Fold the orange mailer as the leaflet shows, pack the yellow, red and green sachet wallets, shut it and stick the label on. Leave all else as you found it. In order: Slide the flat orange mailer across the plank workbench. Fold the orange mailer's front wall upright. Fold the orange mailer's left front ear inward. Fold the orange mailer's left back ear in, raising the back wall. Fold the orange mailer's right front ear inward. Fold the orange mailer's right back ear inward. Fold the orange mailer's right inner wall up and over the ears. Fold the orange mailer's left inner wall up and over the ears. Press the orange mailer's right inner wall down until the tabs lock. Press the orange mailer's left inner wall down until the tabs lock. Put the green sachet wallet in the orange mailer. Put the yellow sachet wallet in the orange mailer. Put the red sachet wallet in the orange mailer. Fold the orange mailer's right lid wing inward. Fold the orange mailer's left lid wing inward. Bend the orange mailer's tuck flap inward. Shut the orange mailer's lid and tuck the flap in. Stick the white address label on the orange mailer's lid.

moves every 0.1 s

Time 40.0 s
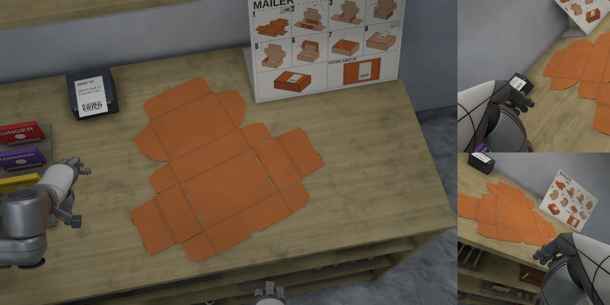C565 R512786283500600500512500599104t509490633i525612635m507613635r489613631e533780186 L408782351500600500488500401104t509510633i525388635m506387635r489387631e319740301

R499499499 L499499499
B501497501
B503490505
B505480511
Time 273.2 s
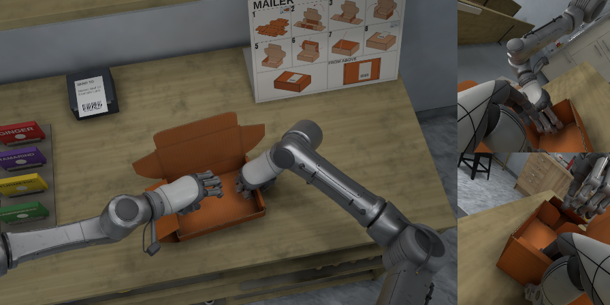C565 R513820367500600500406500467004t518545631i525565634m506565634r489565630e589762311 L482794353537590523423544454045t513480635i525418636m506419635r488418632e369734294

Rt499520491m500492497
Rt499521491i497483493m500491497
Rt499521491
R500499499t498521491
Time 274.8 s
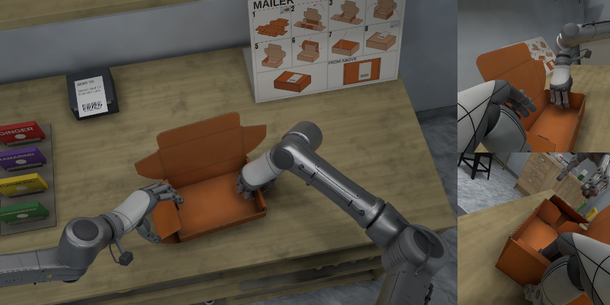C565 R513821367500600500406500467003t518543632i525563634m506563634r489563630e589762311 L458789339546589500463519409083t510499634i525399636m506399636r488399631e352716281

Rt496521490 L479500504489488492500
Rt496521491i497484494 L479501504489488491500
Rt495521491 L479502505490487491500
Rt495521491 L479502505490487491500
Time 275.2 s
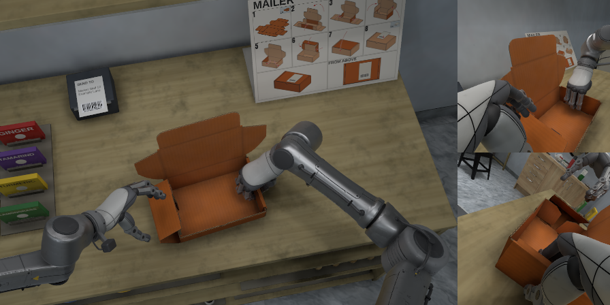C565 R513821367500600500406500467003t518543632i525563634m506563634r489563630e589762311 L450789341557582496482507402083t510499634i525399636m506399636r488399631e347718275

Rt495521491 L479502506489487491500
Rt495521491 L479502506489488491500
Rt494521491 L480503507490488491500
Rt494521491 L480506510490487490500
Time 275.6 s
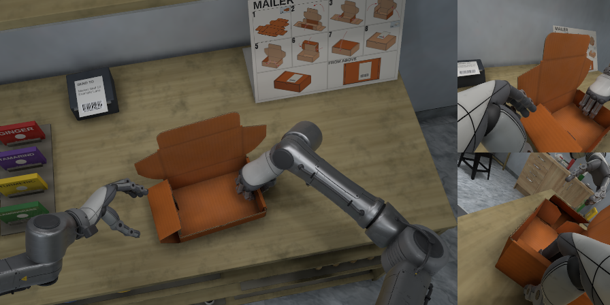C565 R513821367500600500406500467003t518543632i525563634m506563634r489563630e589762311 L442790344569573495500493400083t510499634i525399636m506399636r488399631e344720269

Rt494521491 L481510516491487489500
Rt494521491 L483515522493488489500
Rt493521491m499490494 L490519526494488489500
Rt493521491 L499520527495489489500
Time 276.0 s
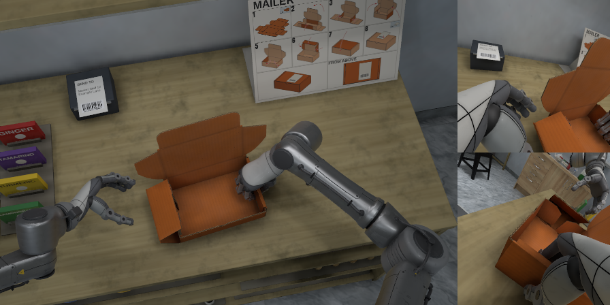C565 R513821367500600500406500467003t517543632i525563634m506563634r489563630e589762311 L435795353580560500515480403083t510499634i525399636m506399636r488399631e344729267

Rt493521492 L511517523496491491500
Rt493521491m500490495 L522512515497494495500e517525515
Rt493521491 L528509509498496498500e518520517
Rt493521491 L528507507e517517516
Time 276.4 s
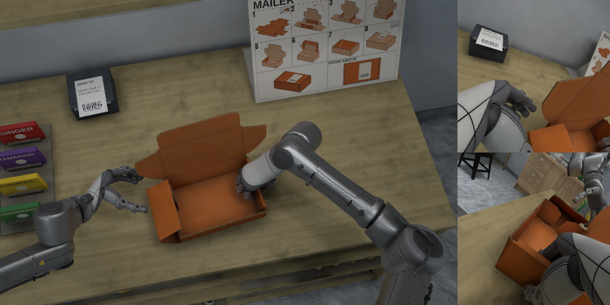C565 R513821367500600500406500467003t517543632i525562634m506563633r489563630e589762311 L441801361585553504521473406083t510499634i525399636m506399636r488399631e350739272

Rt493521491 L525506506500498500500e516515514
Rt493521491r500497499 L522506505
Rt493521491 L518506503
Rt493521491 L513507501
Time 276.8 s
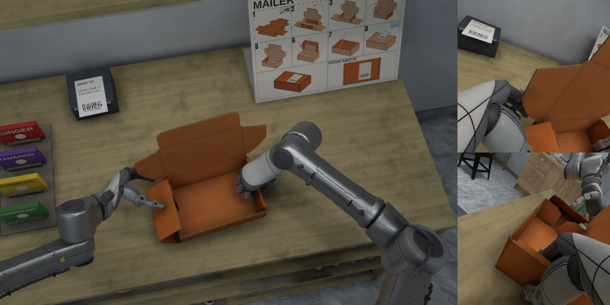C565 R513821367500600500406500467003t517543632i525563634m506563634r489563630e589762311 L452804364585552506523472407083t510499634i525399636m506399636r488399631e356745277

Rt493521491 L510507501
Rt493521491 L509507501
Rt493521491 L507504500
Rt493521491m500489494
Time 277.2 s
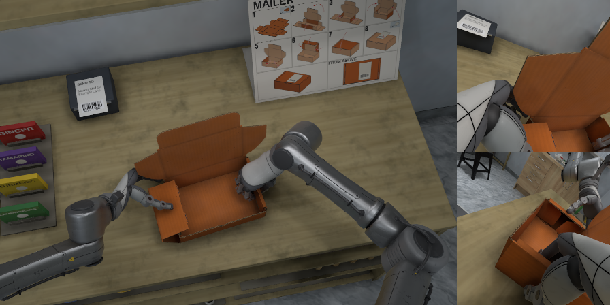C565 R513821367500600500406500467003t517543632i525563634m506563634r489563630e589762311 L455807364585552506523472407084t510499634i525399636m506399636r488399631e359748278

Rt493521491 L501501499
Rt493521491
Rt493521491i497485494 Lt500499500
Rt493521491 L501501499t500498500i500502500m500503500r501505500
Rt493521491 L502501499t501494500i500504500m500505500r501506500
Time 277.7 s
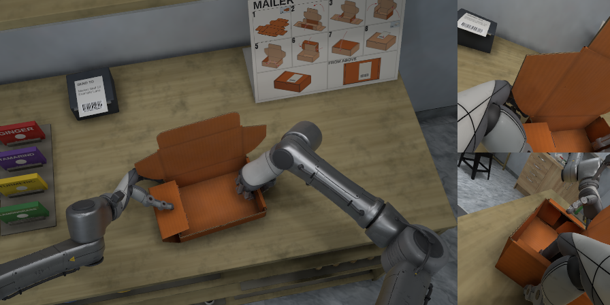C565 R513821367500600500406500467003t517543632i524563634m507562633r489563630e589762311 L455807364585552506523472407084t510499634i525399636m506399636r488399631e359748278

Rt493521491 Lt501496500r500506500
Rt493521491 L501501497t501495500i500504500m500505500r500504500
Rt493521491 L501501496t501494500i500504500
Rt493521491 L501501496i500504500
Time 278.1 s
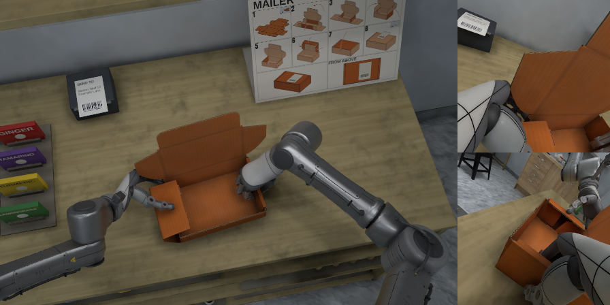C565 R513821367500600500406500467003t517543632i524563634m507562633r489563630e589762311 L456807364585552505523472407075t511497634i525405636m506406636r489406631e359749278

Rt493521491 L500501497t500498501i500499500
Rt493521491r501497499 L500501497t501486500i500505500m500505499r500504500
Rt493521491 Lt501474499i499512500m500509499
Rt493521491 Lt502463495i499518499m500512498
